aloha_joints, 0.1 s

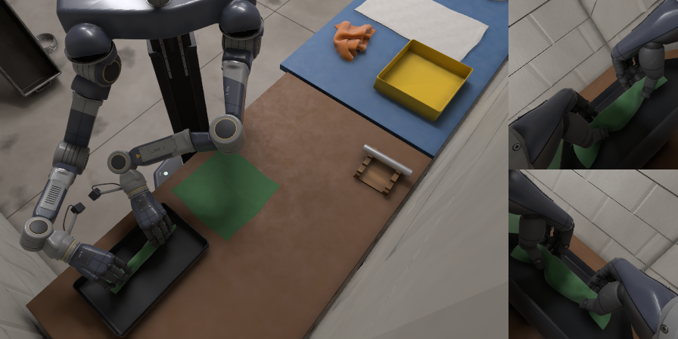R joints 44 49 -36 64 85 -76 -63, 612 -241 907, 24 40 -89, 54 70 46, 21, tips 19 20 127, 21 57 127, 2 55 129, -13 48 122, -28 49 109. L joints -24 76 -93 62 16 -99 107, 544 -148 906, 45 11 -89, -83 -30 -46, 21, tips 23 -20 126, 21 -58 127, 3 -54 129, -13 -50 122, -28 -49 110. Torso joints 534. Base. Camera 958 33 1910, -49 12 -86, 23 97 0
[-0.424, 1.323, -1.620, 1.079, 0.283, -1.729, 1.876, 0.22, 0.023, -0.020, 0.126, 0.021, -0.058, 0.127, 0.003, -0.054, 0.129, -0.013, -0.050, 0.122, -0.028, -0.049, 0.110, 0.760, 0.850, -0.624, 1.121, 1.487, -1.318, -1.092, 0.22, 0.019, 0.020, 0.127, 0.021, 0.057, 0.127, 0.002, 0.055, 0.129, -0.013, 0.048, 0.122, -0.028, 0.049, 0.109, 0.534, 0.000, 0.000, 0.000]

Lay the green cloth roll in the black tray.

[-0.441, 1.301, -1.613, 1.069, 0.281, -1.726, 1.892, 0.06, 0.020, -0.067, 0.108, 0.019, -0.033, 0.117, 0.005, -0.037, 0.119, -0.012, -0.046, 0.119, -0.028, -0.050, 0.110, 0.781, 0.829, -0.631, 1.133, 1.470, -1.331, -1.102, 0.06, 0.016, 0.045, 0.122, 0.020, 0.047, 0.124, 0.004, 0.044, 0.124, -0.013, 0.046, 0.121, -0.028, 0.049, 0.109, 0.535, 0.000, 0.000, 0.000]
